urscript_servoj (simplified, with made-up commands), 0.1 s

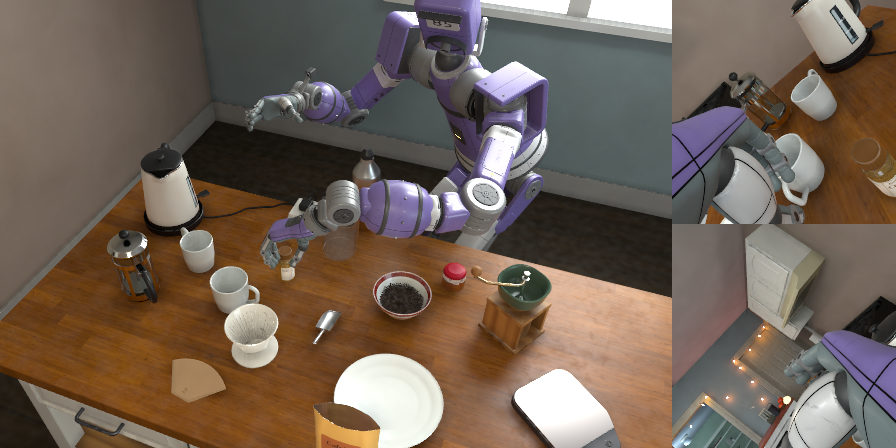R joints 45 33 -8 127 -135 28 -93, 542 -108 291, 35 93 12, 92 -36 16, 96, tips 15 -12 123, 21 106 124, 4 106 125, -13 107 122. L joints 108 44 -66 74 84 -57 -21, 683 201 145, 18 0 -98, -71 69 -13, 22, tips 15 -28 124, 21 -66 125, 4 -65 125, -12 -66 122. Torso joints 367. Camera 1068 1094 1121, -37 -64 -67, -86 50 -1
right: servoj([0.7916, 0.5777, -0.1338, 2.2165, -2.3505, 0.4867, -1.6246])
right: rq_move(0)
right: set_thumb([0.015, -0.012, 0.123])
right: set_index([0.021, 0.106, 0.124])
right: set_middle([0.004, 0.106, 0.125])
right: set_ring([-0.013, 0.107, 0.122])
left: servoj([1.8807, 0.7611, -1.1557, 1.2933, 1.4645, -0.9886, -0.3612])
left: rq_move(196)
left: set_thumb([0.015, -0.028, 0.124])
left: set_index([0.021, -0.066, 0.125])
left: set_middle([0.004, -0.065, 0.125])
left: set_ring([-0.012, -0.066, 0.122])
set_torso([0.367])

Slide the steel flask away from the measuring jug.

right: servoj([0.7885, 0.5782, -0.1352, 2.2149, -2.3501, 0.4832, -1.6266])
left: servoj([1.9619, 0.7937, -1.3109, 1.2469, 1.5607, -0.9905, -0.5362])
left: rq_move(195)
left: set_index([0.021, -0.065, 0.126])
set_torso([0.368])
